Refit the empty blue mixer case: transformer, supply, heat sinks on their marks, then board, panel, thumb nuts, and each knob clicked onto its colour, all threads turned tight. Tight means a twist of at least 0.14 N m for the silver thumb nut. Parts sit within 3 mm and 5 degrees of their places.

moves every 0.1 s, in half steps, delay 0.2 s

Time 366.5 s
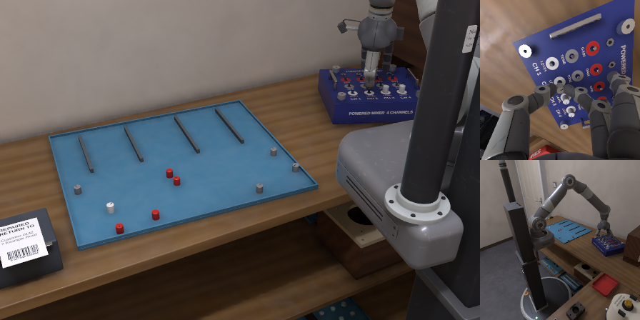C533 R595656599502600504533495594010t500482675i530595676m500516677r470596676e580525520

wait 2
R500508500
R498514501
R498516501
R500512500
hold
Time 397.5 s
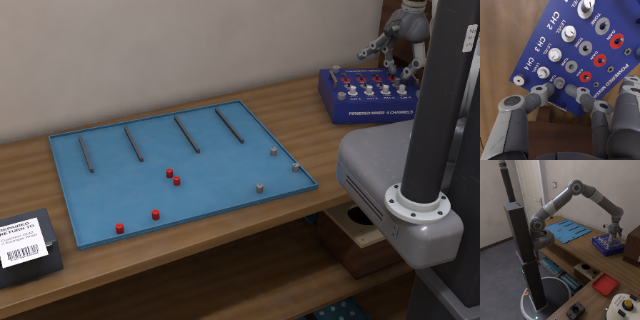C533 R617655611497600504441495581019t500478676i530617663m500520678r470622659e600532527

Rt500506500m500495500
Rt500505500m500495500
Rt500505500m500494500
Rt500505500m500495500
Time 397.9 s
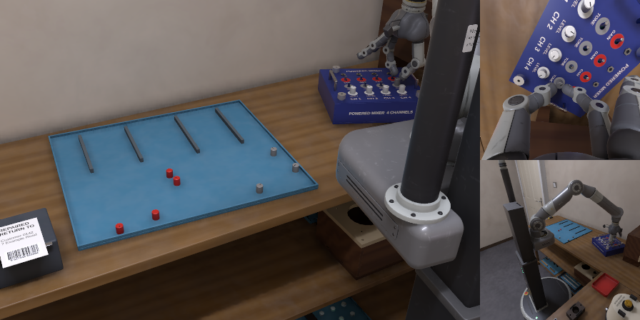C533 R617655611497600504441495581007t500483676i530619662m500513678r470625657e600532527

Rt500503500m500499500
R500502500t500509496i500504496m500487494r500498502
R500506500t500519491i500501499m500471484r500496504
R500514500t500522488i500496503m500466480r500493506
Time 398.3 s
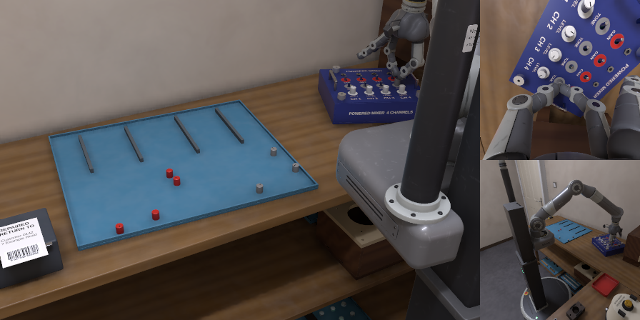C533 R617655611497600504441495581000t500488676i530619662m500509679r470625656e600532527

R500520500t500516492i500490507m500475486r500492506
R501530497t500509495i500488508m500485492r500492506
R501538497t500503498i500490506m500494498r500492506
R501536497t500514493i500502498m500479490r500492505
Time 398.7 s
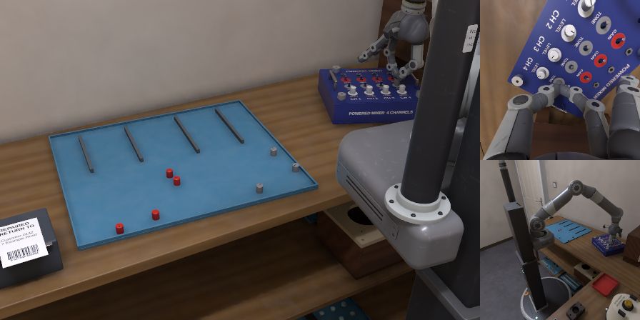C533 R617656611497600504441495581000t500490675i530611668m500506677r470618662e601533528

Rt500525486i500509494m500464478r500492505
Rt500530483m500458472r500492505
Rr500492505
R502530496i500506497m500459473r500493504
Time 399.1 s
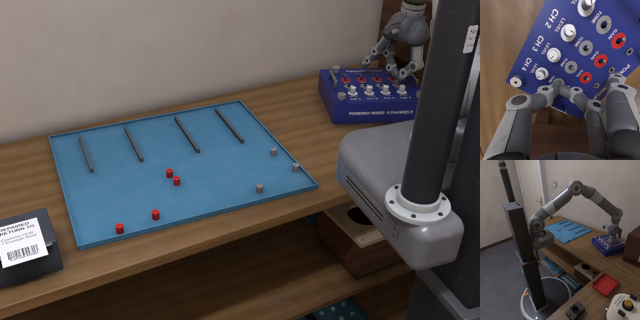C533 R617657611497600505441494581000t500489674i530599675m500506675r470608669e601534528

R502514496t500521490i500506497m500468483r500502499
R499494496t500504498i500511493m500491497r500515490
R495476489t500486502i500514489m500514503r500520487
R485464481t500485502m500516502r500518487
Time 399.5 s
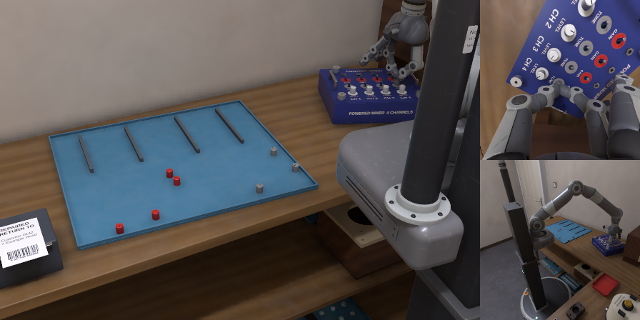C533 R617657611497600504441494581000t500490674i530606672m500506675r470601673e601533528

R462472458500498500500i500510492
R442492433r500505496
R429504418499496498500t500497500i500506495
R422508410i500505496
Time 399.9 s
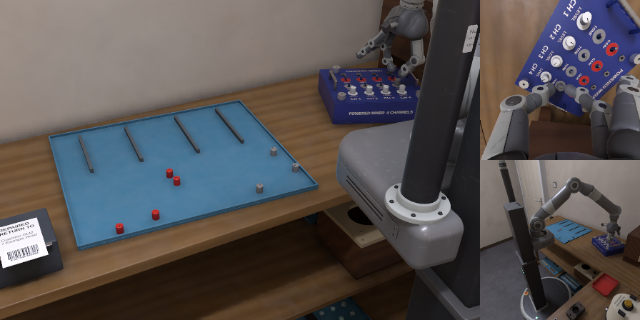C533 R613652606497600504441495580019t500478676i530614666m500520678r470623659e598527523

R419508410498496501500i500505496
R419508413498494501500i500505496
R415508418i500505495
R413508422498496501500
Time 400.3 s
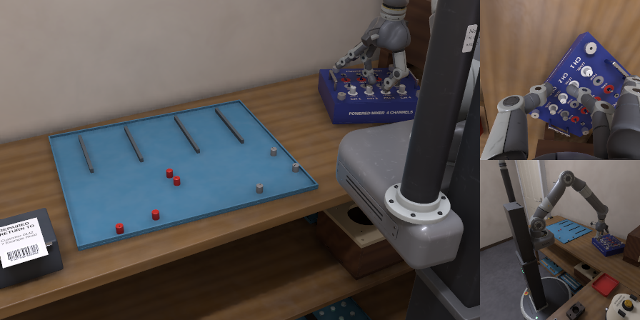C533 R596653587497600504439495579025t500475676i530620662m500523678r470625657e591516512

R409510427498494501500i500504496
R405510432i500503497
R398508436499496498500i500503497
R396508440499496498500e446494471
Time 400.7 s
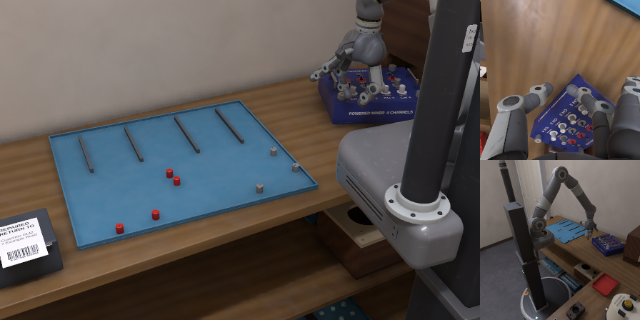C533 R577655569496600504436495576025t500475676i530620661m500523678r470625657e583510503

R395508446498496501500i500503497e449498474
R393508450498496501500i500503497
R394510451500496500500i500506495
R395512453500496500500
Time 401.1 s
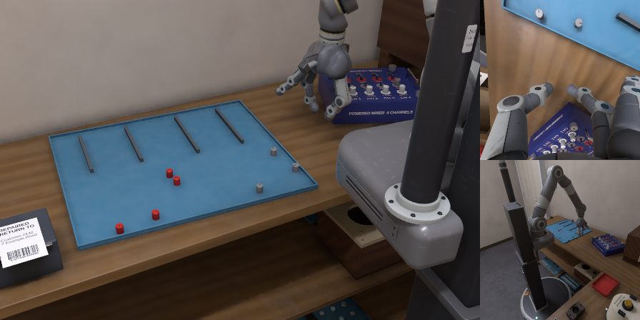C533 R554657556497600503434495575025t500475676i530619662m500523678r470625657e572508497

R412526460499496503500i500505496
R438542472499496503500i500503497
R467544486
R487534495
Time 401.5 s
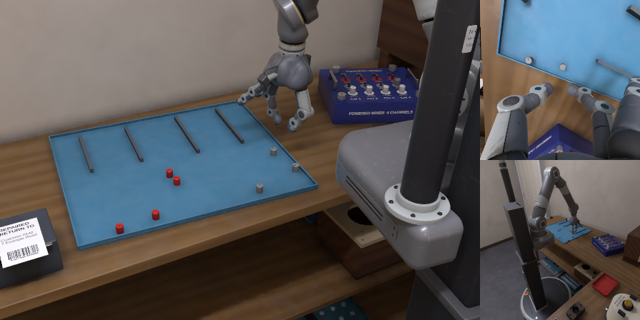C533 R531660545497600503431495573025t500475676i530623658m500523678r470625657e561511493

R499518498
hold
R502500499500500500500
R500500500
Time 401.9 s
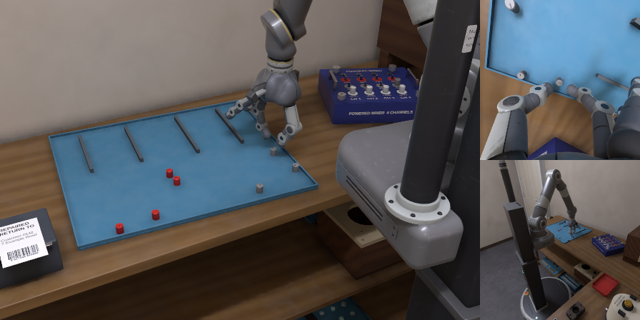C533 R527668544496600503431495572025t500475676i530625657m500523678r470625657e556515497

hold
hold
hold
hold
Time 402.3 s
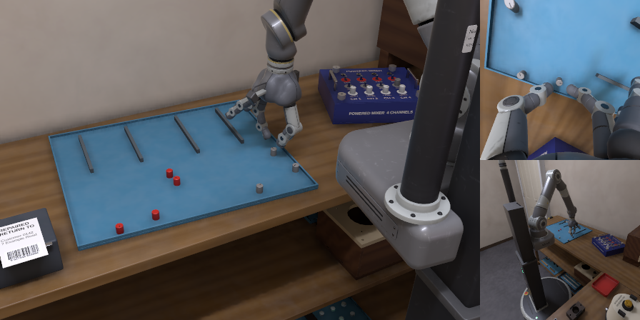C533 R527668544496600503431495572025t500475676i530625657m500523678r470625657e556515497

R500518500
R498536501m500499500
R499540503t500504499i500498501m500494498r500499501
R499530503t500502500i500500501m500498500r500499500
R500516500t500504499i500499501m500494498r500499501
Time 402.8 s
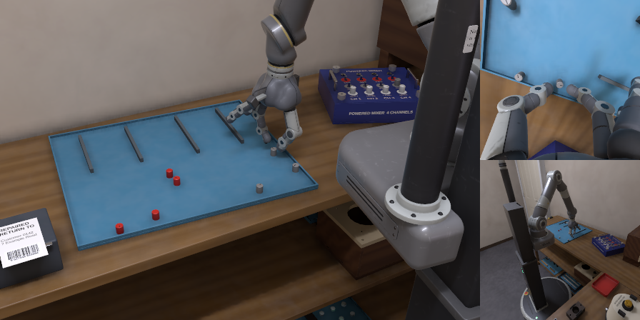C533 R527672544497600503431496572025t500475676i530625657m500523678r470625657e554517499

Rt500499500i500501499m500501501r500501499
Rt500500501
Rt500503500i500501499m500498501
Rt500504500m500496500
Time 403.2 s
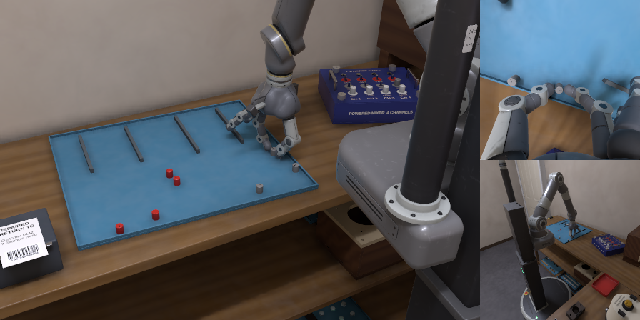C533 R526676544497600503431495572017t500477675i530624658m500518677r470625657e553520502

Rt500505500m500495500
Rt500505500m500495500
Rt500502499i500499501m500496498r500502498
Rt500505497i500496504m500490495r500499501
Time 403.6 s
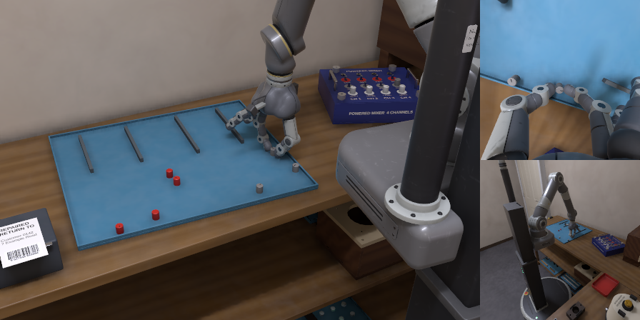C533 R527676544496600503431495572014t500480676i530625657m500517678r470622659e553520502

Rt500509496i500493506m500484493r500495504
Rt500511496i500492506m500484493r500492506
Ri500492506r500491507
Ri500492506r500492506
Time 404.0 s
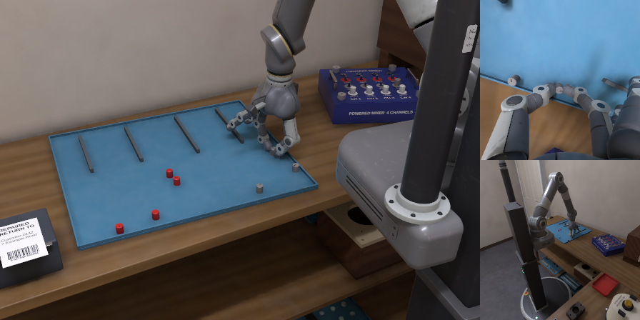C533 R527676544496600503431495572011t500481675i530621660m500515677r470620661e553520502

Ri500492505r500492505
Ri500492505
Ri500492505r500495503
R500496500i500492505r500493504
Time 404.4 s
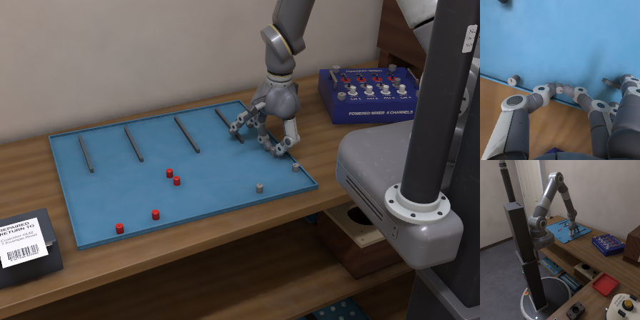C533 R527676544496600503431495572010t500481675i530611667m500515677r470609669e553520502

R501478502i500492505
R504454502i500491504
R513428508i500494503r500497501
R525414519
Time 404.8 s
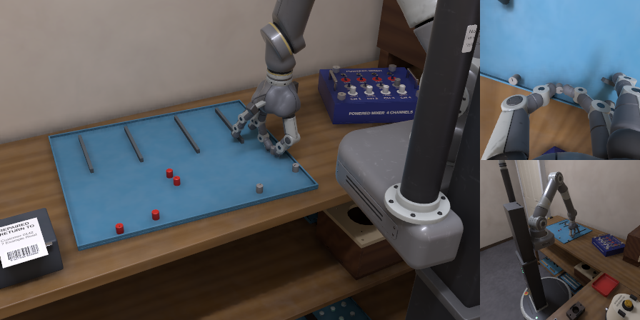C533 R527674544496600503431495572010t500481675i530601673m500515677r470601674e554519501

R545414537i500498501r500497501
R563426554r500496501
R579450567499502498500
R587474574
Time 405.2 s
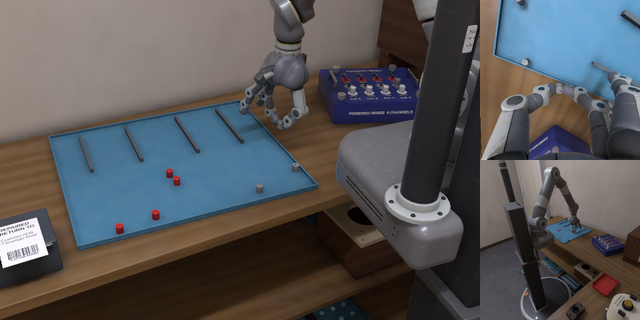C533 R532657549496600504431495572010t500481675i530595676m500515677r470598675e563509493

R589492577
R592498578500502500500
R592500575e525518541
R591500576502502499500
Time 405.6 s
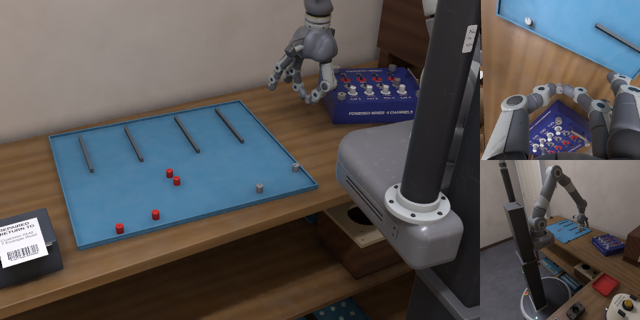C533 R551649564497600503431496573010t500481675i530594676m500515677r470594676e573509497

R591500576502502499500
R592500575
R593500577500502500500
R592500578502502499500
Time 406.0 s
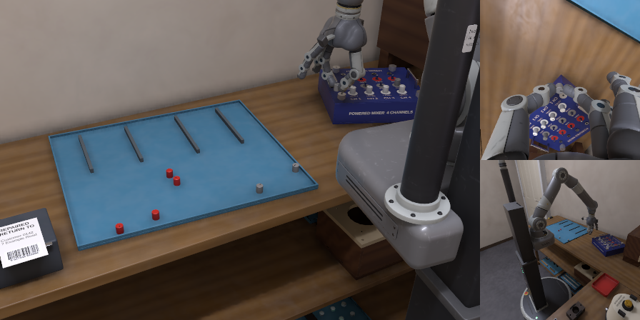C533 R571649581497600503432496574010t500481675i530594676m500515677r470594676e580513507

R591500576502502499500
R588502573
R577512564502502499500
R561522550
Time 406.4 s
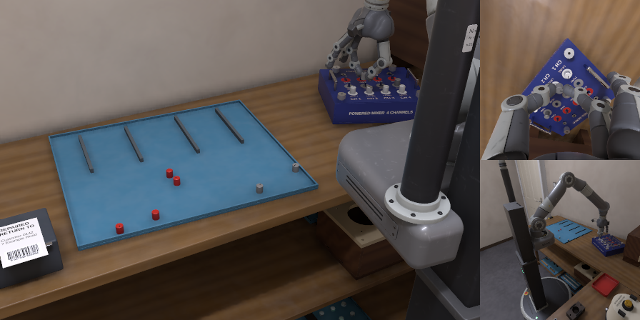C533 R592649598497600503433496574010t500481675i530594676m500515677r470594676e588521517

R535526530
R513526513
R502516503
R497508499
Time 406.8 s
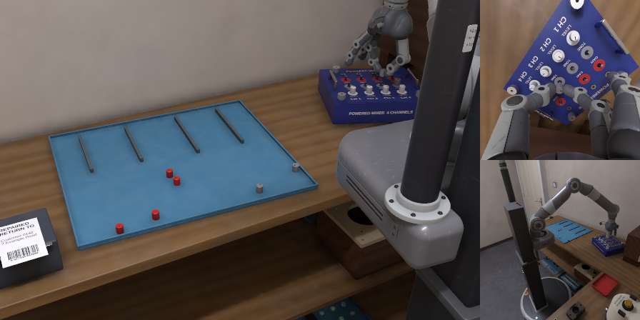C533 R606653609497600503434496575010t500481675i530594676m500515677r470594676e595530526

R499502498
hold
hold
hold
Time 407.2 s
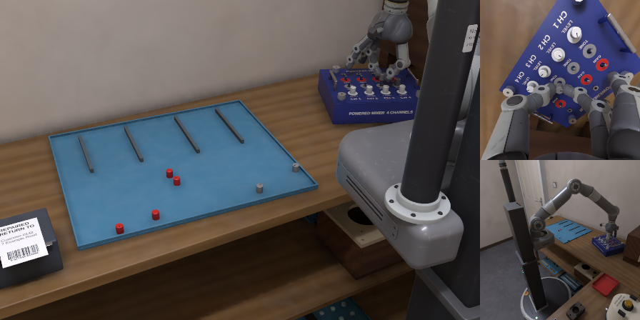C533 R606656610497600503434496575010t500481675i530594676m500515677r470594676e595531527

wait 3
R498508501499502503500
R497514502
R498516501
R498514501
R499508498
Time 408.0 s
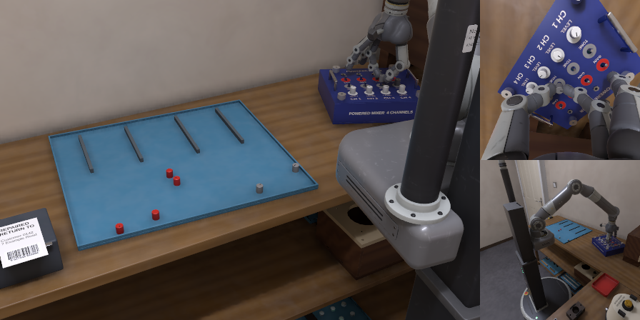C533 R606657610496600503435495576010t500481675i530594676m500515677r470594676e595532528

hold
R500500500
hold
Rt500508497m500489496
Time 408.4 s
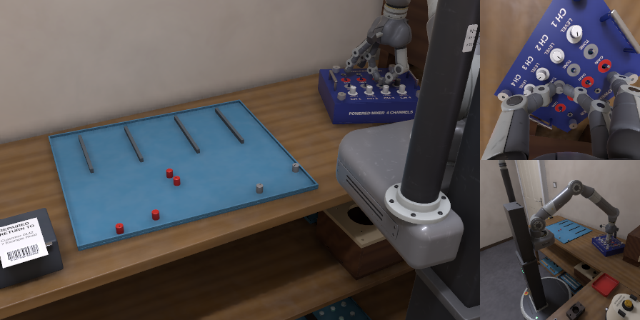C533 R606659610496600503435495576010t500481675i530594676m500515677r470594676e595533528

Rt500503499m500496499
R500502500t500499500m500501500
R500504500t500498500m500502500
Rt500496500m500503499
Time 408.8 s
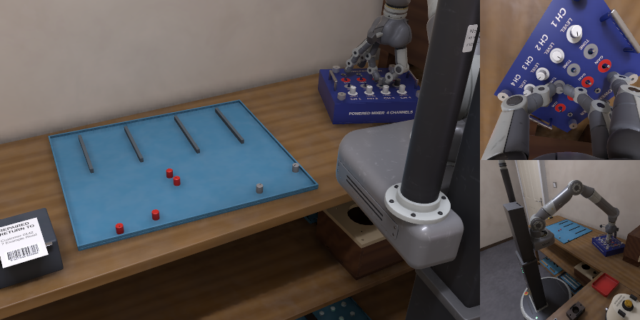C533 R606659610496600503435495576011t500481675i530594676m500515678r470594676e596533528

R500492500
R502482499t500499500i500502499m500501500r500502499
R502478499t500501500i500515492r500513493
R502480499i500517491m500501501r500520489
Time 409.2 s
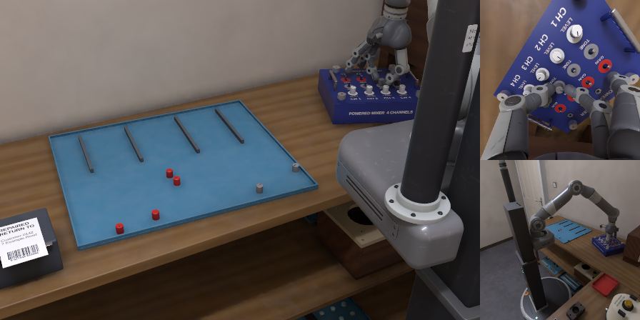C533 R606659610496600503435495576017t500478676i530594676m500518677r470594676e596533528

R500488500i500516490r500518490
Ri500516489r500516489
Ri500513490r500511492
Rt500504500i500509492m500495500r500508493
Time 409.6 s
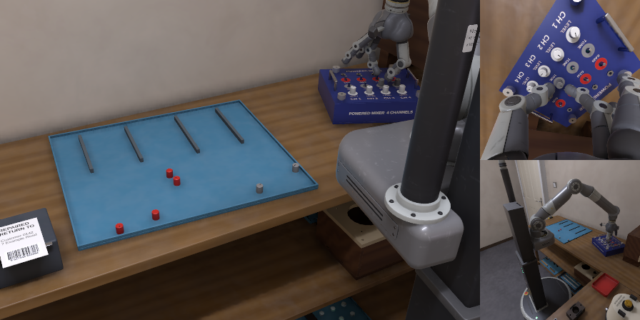C533 R606655610496600503435495576018t500478675i530611668m500519678r470612666e596531527

hold
Rt500504500m500495500r500501499
Rt500504500m500495500
Rt500504500m500495500
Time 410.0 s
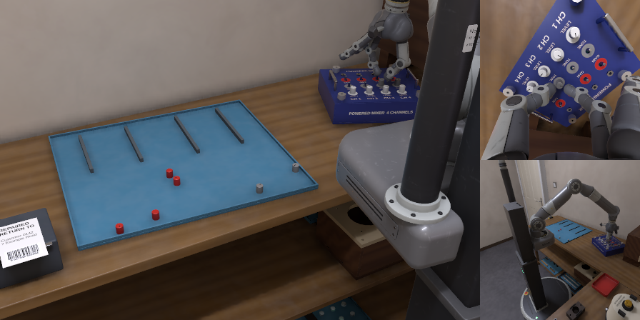C533 R606655610496600503435495576012t500481675i530620661m500516678r470621660e596531527

Rt500504500m500495500
Rt500504501m500495500
Rt500504501m500496500
Rt500504500
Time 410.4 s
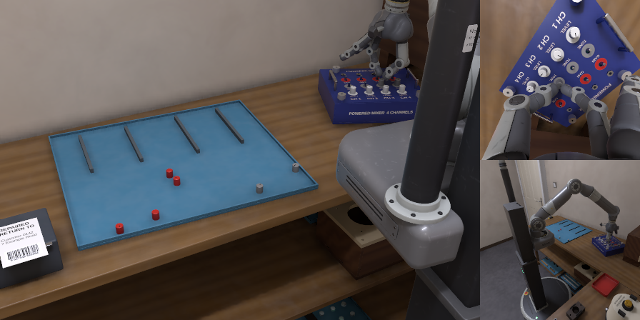C533 R606655610496600503435495576002t500485675i530619662m500511678r470623659e596531527

R500502500t500504498m500493497
R500508500t500514493i500502498m500478489r500499501
R500518500t500509496i500494505m500484493r500490508
R500524500t500503499i500490507m500495498r500490508
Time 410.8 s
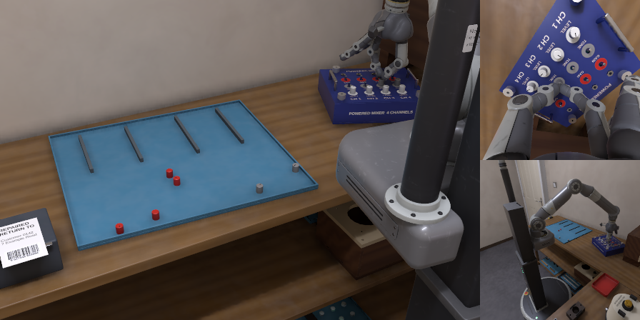C533 R606655610496600503435495576000t500488676i530619662m500508679r470623659e596531527

R501534497t500502499i500496503m500496499r500492506
R501538497t500513494i500502499m500480491r500498502
R502538496t500525487i500500499m500465480r500498501
Rt500532482i500499501m500456471r500496503
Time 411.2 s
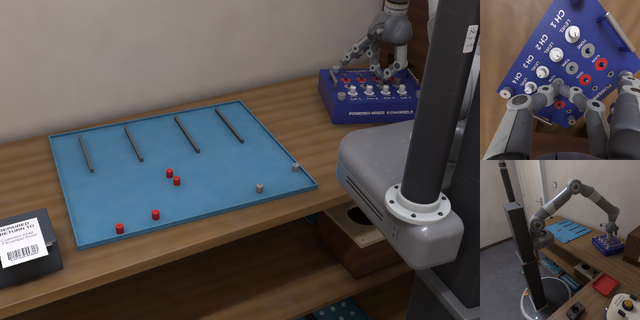C533 R606657610496600504435494575000t500488676i530610668m500506676r470613666e596532528

Ri500498502r500494504
Rt500530483i500500499r500494504
R502526496t500526485i500501499m500460475r500497501
R502506496t500513493i500508494m500479489r500507495
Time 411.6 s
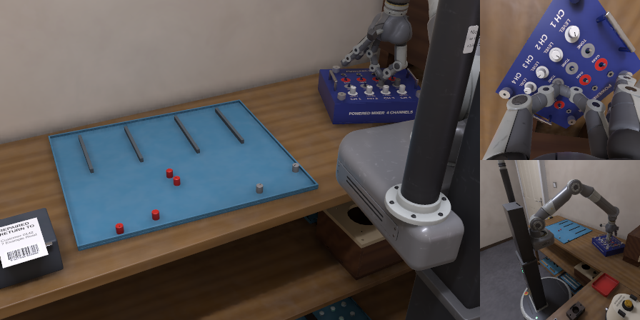C533 R606657611496600505435494575000t500490674i530609669m500506676r470610669e596532528

R499486491t500495500i500514490m500504500r500513491
R492468484499498498500t500485501i500512490m500517502r500515489
R472464466500494500500i500509493r500511491
R446484438500490500500
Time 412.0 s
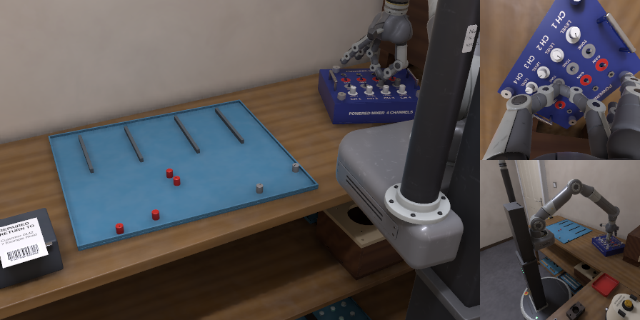C533 R606656610496600503435495576000t500488675i530616664m500507676r470613666e596531527

R429500418500488500500
R420504407499486498500
R419506405499484498500r500502498e461458449
R419508405498484501500
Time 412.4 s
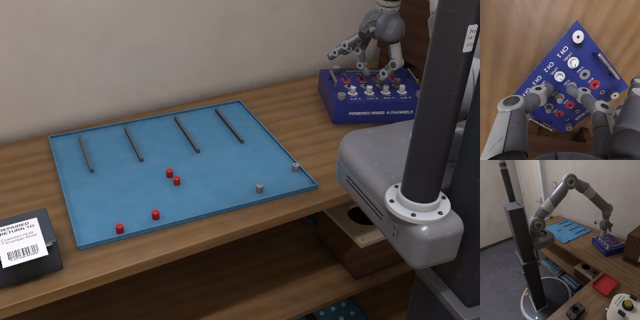C533 R595652597496600504430495571024t500475676i530625657m500523678r470623659e591521518

R417508404498486501500r500502498
R417506404498486501500r500503497
R417506404497484499500
R419508405499484498500
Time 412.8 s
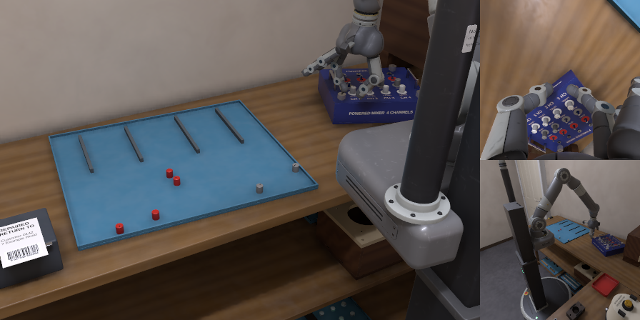C533 R577653576496600503422495562025t500475676i530625657m500523678r470622659e584512506

R419508405500486500500
R419506405498486501500
R419506405498484501500
R419508405498484501500
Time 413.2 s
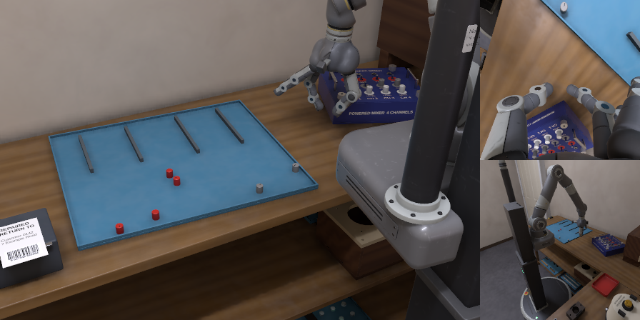C533 R558655555496600503415495553025t500475676i530625657m500523678r470622659e578507496

R419508405498484501500
R419508405500484500500
R419506405500486500500
R419506405498486501500
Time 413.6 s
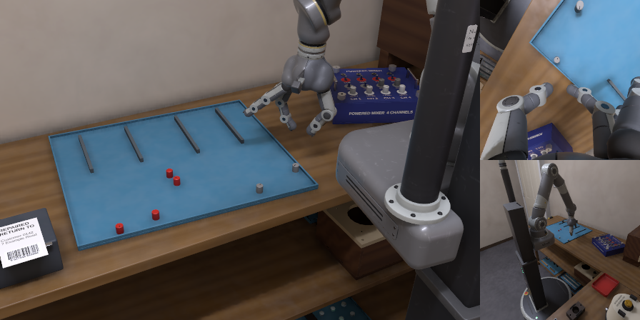C533 R540656533495600502409495542025t500475676i530625657m500523678r470622659e571504487

R426516413498486501500
R439534428498488501500
R460544452498492501500
R481542479
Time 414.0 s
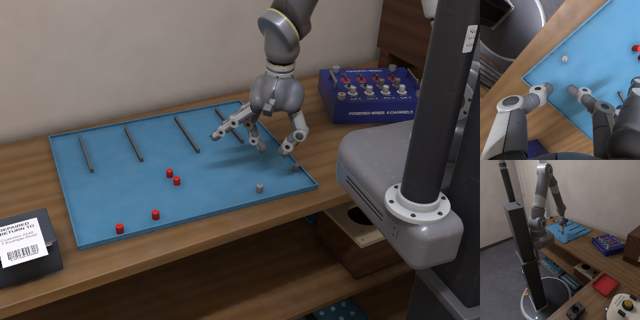C533 R522659513496600502405495532025t500475676i530625657m500523678r470622659e562504479

R494528495
R500512500
hold
hold
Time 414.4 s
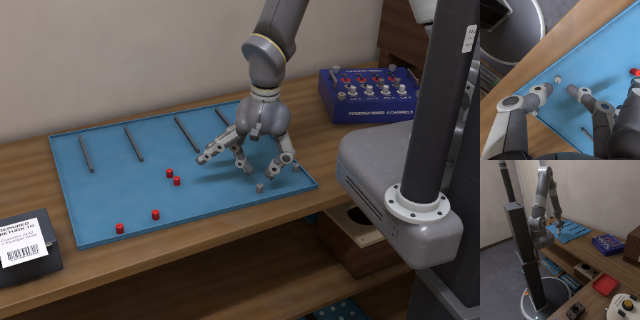C533 R516667506495600501404495528025t500475676i530625657m500523678r470622659e554508481

hold
hold
R499518498
R501536497502498499500t500502500m500498500r500502498
